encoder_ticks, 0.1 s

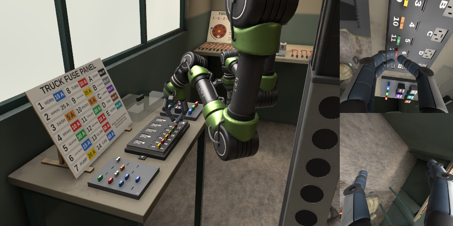R joints 57 -6 114 -6 -109 -9, 299 -581 1, 34 -52 -78, 55 -57 61, 126, tips 0 -75 146, 12 74 147, -12 74 147. L joints -51 1 119 -30 -92 -133, 378 -65 70, -1 -6 -100, 100 8 -1, 4, tips 0 11 146, 12 -10 147, -12 -10 147. Torso joints 608. Base. Camera 12 938 572, 33 -85 -41, -93 -36 0
2699,1980,3340,1979,810,1947,126,0,-75,146,12,74,147,-12,74,147,1472,2059,3404,1710,997,540,4,0,11,146,12,-10,147,-12,-10,147,608,0,0,2048

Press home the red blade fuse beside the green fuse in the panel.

2699,1980,3341,1979,810,1947,126,0,-75,146,12,74,147,-12,74,147,1460,2062,3395,1702,1003,493,4,0,11,146,12,-10,147,-12,-10,147,608,0,0,2048
